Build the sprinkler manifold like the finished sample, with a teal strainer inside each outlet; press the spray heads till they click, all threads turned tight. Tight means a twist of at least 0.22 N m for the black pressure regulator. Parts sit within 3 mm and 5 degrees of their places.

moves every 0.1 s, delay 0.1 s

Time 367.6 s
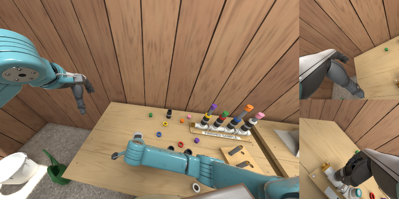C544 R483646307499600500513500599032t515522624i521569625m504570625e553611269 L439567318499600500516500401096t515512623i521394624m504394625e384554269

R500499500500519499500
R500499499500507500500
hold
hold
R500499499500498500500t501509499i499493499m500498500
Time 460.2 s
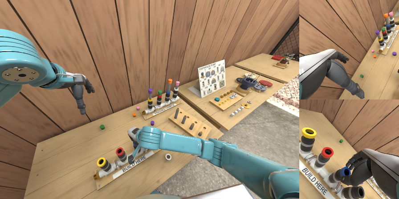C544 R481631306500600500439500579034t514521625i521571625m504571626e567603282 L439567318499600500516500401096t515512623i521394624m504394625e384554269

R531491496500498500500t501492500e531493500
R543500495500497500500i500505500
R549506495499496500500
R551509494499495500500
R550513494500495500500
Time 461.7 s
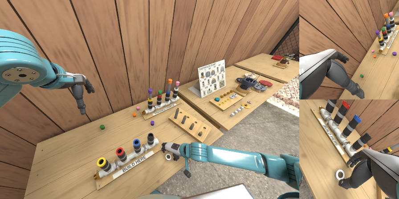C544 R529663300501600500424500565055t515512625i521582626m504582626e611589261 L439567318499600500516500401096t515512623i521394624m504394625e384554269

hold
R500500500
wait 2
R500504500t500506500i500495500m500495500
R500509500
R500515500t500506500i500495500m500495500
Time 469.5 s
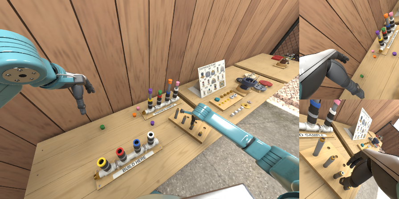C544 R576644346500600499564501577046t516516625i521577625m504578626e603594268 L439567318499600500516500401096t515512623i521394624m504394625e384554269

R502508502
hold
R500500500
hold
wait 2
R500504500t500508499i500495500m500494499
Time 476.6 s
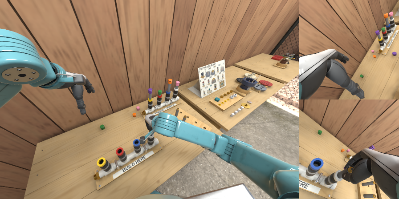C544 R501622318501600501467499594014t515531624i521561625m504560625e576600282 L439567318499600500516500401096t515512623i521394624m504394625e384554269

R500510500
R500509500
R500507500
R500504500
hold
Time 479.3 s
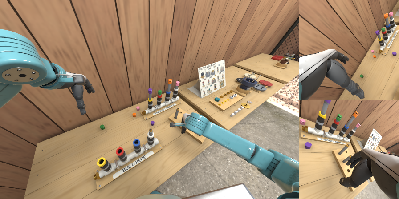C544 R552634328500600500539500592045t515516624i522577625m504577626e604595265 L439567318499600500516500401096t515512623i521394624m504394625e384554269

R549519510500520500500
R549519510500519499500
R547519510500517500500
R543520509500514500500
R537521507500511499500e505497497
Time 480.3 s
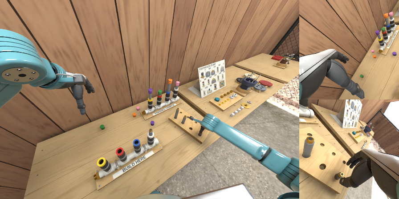C544 R589652335500600501577500564045t515516624i522577625m504577626e610592258 L439567318499600500516500401096t515512623i521394624m504394625e384554269

hold
hold
R499506500t500506500i500495500m500495500
R498512500499500500500
R499519499i500495500m500494500
R499522499t500505500i500495500m500494500
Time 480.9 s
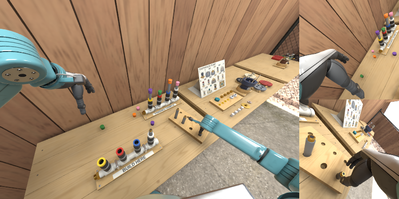C544 R589655335500600500577500564038t515520625i522573625m504573626e609593258 L439567318499600500516500401096t515512623i521394624m504394625e384554269

R499520499t500504500i500495500m500494500
R500513500t500504500i500495500m500494500
R500506500t500505500i500495500m500494500
Rt500505500i500495500m500494500
Rt500505500i500495500m500494500
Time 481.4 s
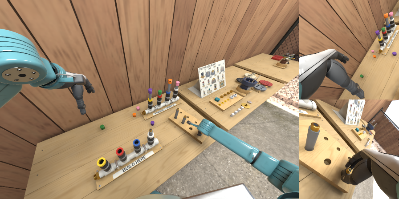C544 R589663335500600500577500564024t515526625i521566625m504564626e606596258 L439567318499600500516500401096t515512623i521394624m504394625e384554269

R500500500t500505500i500495500m500494500
Rt499500500i500495500m500499499
Ri500495500
Rt500505499i499499500m500497499
Rt501510498i499498499m500495499
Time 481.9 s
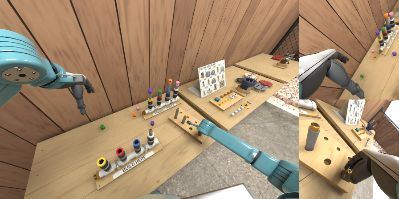C544 R589663335500600500577500564016t515529625i522559626m504561626e606596258 L439567318499600500516500401096t515512623i521394624m504394625e384554269

Rt501511497i499497498
hold
Rm500495498
Rt500508498i500495499
R500499500
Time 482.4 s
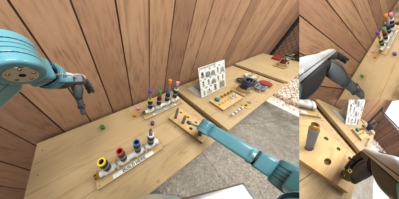C544 R589663335500600500577500564014t516531624i521560625m504560626e606596258 L439567318499600500516500401096t515512623i521394624m504394625e384554269

R500495500
R500489500
R500483500
R499478500
R495470499500497500500e511487503
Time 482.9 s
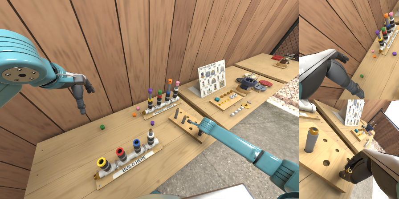C544 R589659335500600500577500564014t515531624i521560626m504560626e608595258 L439567318499600500516500401096t515512623i521394624m504394625e384554269

R489464497500493500500
R478462493500489500500
R466463488500487500500t500509498i500495498
R457468486499485500500t500511497i500494498m500494498
R453474485499483500500t500512497
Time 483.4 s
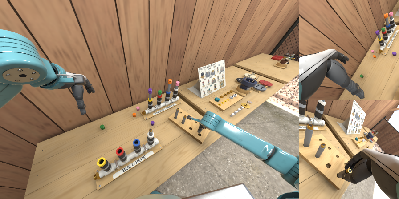C544 R579641332500600501567500574014t515531625i521559625m504560626e612590259 L439567318499600500516500401096t515512623i521394624m504394625e384554269

R450480484500481500500
R449483483500480500500e487508512
R448484483499480500500t500510497i499495498e484509514
R448484483499479500500t500508498i499496499m501495498e481510515
R448485483500478501500e478510515
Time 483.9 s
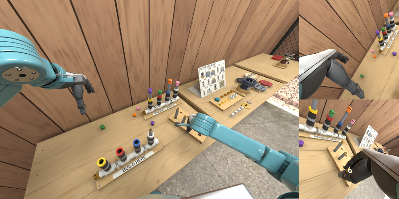C544 R553629323501600500538500593013t515531625i521559625m503560626e606593264 L439567318499600500516500401096t515512623i521394624m504394625e384554269

R448485483500478501500e476510517
R448485484500477500500i500496498
R448485484500477500500
R449484483499477501500
R448484483499477501500
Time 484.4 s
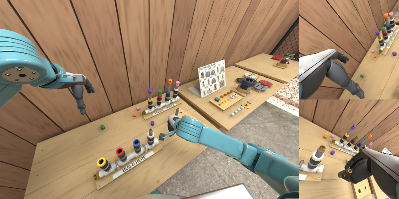C544 R525621315501600501497499600013t515531625i521559625m504560626e592599274 L439567318499600500516500401096t515512623i521394624m504394625e384554269

R448485483500478500500
R448485483500478500500e461499521
R448484483500479501500
R449484483500480501500t500509498i499495499
R448485483499481500500t500508498i499496499e456492516
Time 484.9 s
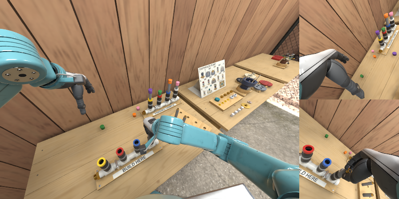C544 R497613306500600501457500590013t515531625i521559625m504560626e571600284 L439567318499600500516500401096t515512623i521394624m504394625e384554269

R448487483499482500500e461482521
R448493483500484501500t500509498e466476523
R451501484500486501500t500510497i500495498e468482514
R461514487500488501500t500511497m500494497e477495502
R473524491499491501500i500494498
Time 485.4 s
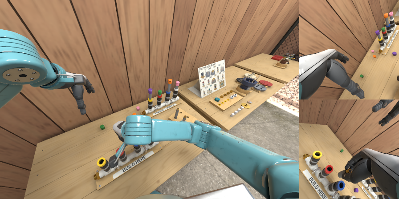C544 R469608297501600501431500573013t515531625i521559625m504560626e550591294 L439567318499600500516500401096t515512623i521394624m504394625e384554269

R486525496499495501500
R496519499500497501500t500511497
R500511500t500510497i499496499m501495498
Rt500508498i499497499
hold
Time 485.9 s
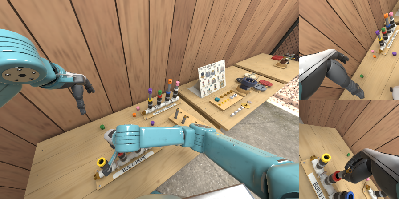C544 R461618295500600500424500565013t515531625i521559625m504560626e548594292 L439567318499600500516500401096t515512623i521394624m504394625e384554269

Ri500496499
Rt499508498
hold
hold
R499502500499500498500
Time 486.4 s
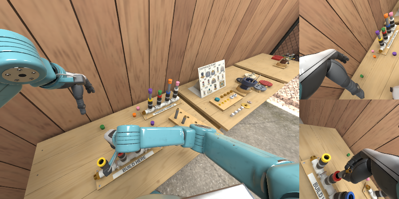C544 R461618295500600500424500565014t515531625i521559625m504560626e548594292 L439567318499600500516500401096t515512623i521394624m504394625e384554269

R498504501499500497500
R498506501499500497500
R498507501499500498500
R499505500
R500503500500500499500
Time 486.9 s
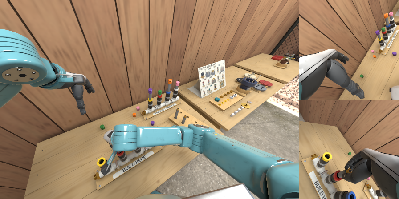C544 R461621295504600499424504565014t515531625i521559625m504560626e547594292 L439567318499600500516500401096t515512623i521394624m504394625e384554269

R500503500
R500504500
R500504500
R500504500
hold
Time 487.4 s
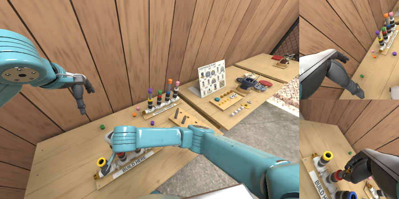C544 R461622295505600499424505565014t515531625i521559625m504560626e547594291 L439567318499600500516500401096t515512623i521394624m504394625e384554269

hold
hold
R501502500
R501505500
R501507499
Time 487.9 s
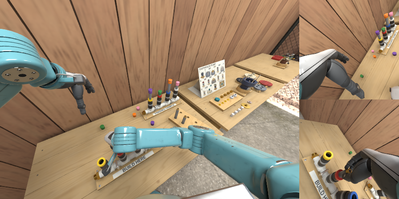C544 R461624295505600499424505565014t515531625i521559625m504560626e547594291 L439567318499600500516500401096t515512623i521394624m504394625e384554269

R500507500
R500508500
R500509500
R500510500
R500510500
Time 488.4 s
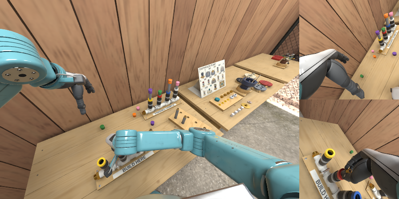C544 R461628295505600499424505565014t515531625i521559625m504560626e548596290 L439567318499600500516500401096t515512623i521394624m504394625e384554269

R500507500
R500504500
hold
hold
R500500500500501500500t500507498i500497499m500497499 L497505503t500498501i500502501m500503500e496497496
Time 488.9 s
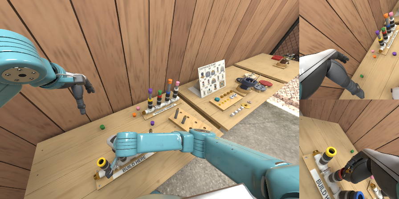C544 R461631295505600499424505565014t515531625i521559625m504560626e549597289 L439567318499600500516500401096t515512623i521394624m504394625e384554269

R500501500500502500500t500502500i500499500m500499500 L494512507500501500500t500492501i500508501m500508500e491496491
R500501500500503500500t500499500i500501500m500501500 L489521512500502500500t500489501i500511501m500512500e490503487
R500500500t500499500i500502500 L484530517500502500500t500488500i500513500m500512500
R500495500500501500500t500498500i500502500m500502500 L480538521500503500500t500488500i500511500m500512500
R500488500t500498500i500503500m500503500 L479542523500505500500t500488500i500511500m500512500
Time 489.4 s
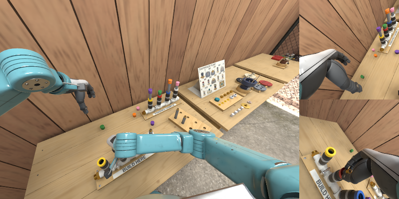C544 R461631295505600498426505568017t515529625i522561625m504561626e548597288 L434578324499600499514499401076t516499624i521409625m504407625e380555264

R501477501t500495500i500506500m500507500 L478543524501505500500t500497500i500501500m500501500
R505470503500501500500t500492499i500510500m500510499e497489511 L477543525501505500500t500484499i500509499m500504499
R515470509t500494499 L478543525501506500500t500498500i500502500m500503500
R528475516500502500500 L478544524501506500500t500497500i500504500m500505500
R539483521500502500500 L480545523501506499500t500494500i500505500m500502500
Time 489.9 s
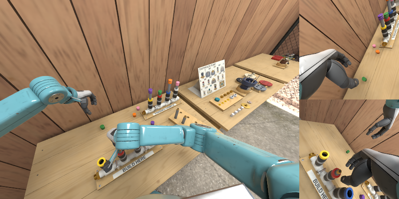C544 R466618298504600499427504569035t515522624i522571625m504572625e549593292 L423601338499600499503499400053t515486624i521418625m504417625e378564257

R544491524500502500500 L481546522501506499500t501475496i500517498m500507499
R546497525500503501500 L482547520501506500500t500502500i500499500m500502500
R546499525500504501500 L484549518501506500500i500494501
R547500526500504500500e550490496 L486550517501506500500i500491501
R547500526500503500500 L488550515501506500500
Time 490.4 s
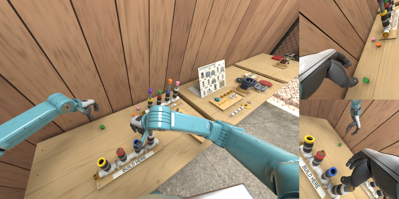C544 R489614310502600499431503573036t515521624i522572625m504572625e571591293 L413626348500600500492500400048t515484624i521421626m504420625e381572257

R547500526501503501500 L490551512500505500500
R546500525501503501500 L492552510500505500500
R546500525500504500500 L494550507501504500500
R547500526500504500500 L496545505501503500500
R547500526500503501500 L498533502
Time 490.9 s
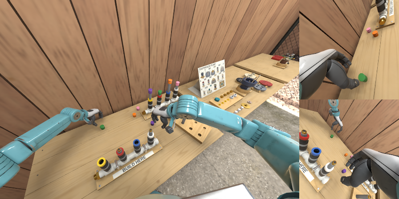C544 R515614323501600499436502577036t515521624i522572625m504572625e596584287 L409654353500600500483500402052t515487624i521419626m504420625e391581262

R546500525500502501500 L499520501
R543500523501502500500 L500509500
R538500521501502500500
R528500516
R517500510500501500500
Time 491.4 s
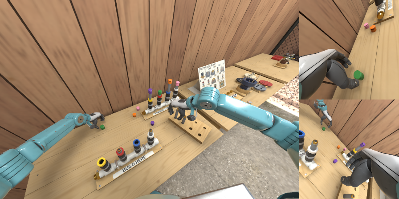C544 R537614336500600500439500579036t515521624i522572625m504572625e613574278 L408661354501600500482500402052t515487624i521419626m504420625e397585264

R508500504
R502500501
hold
hold
L500505500500500501500t500494500i500505500m500505500
L500510500
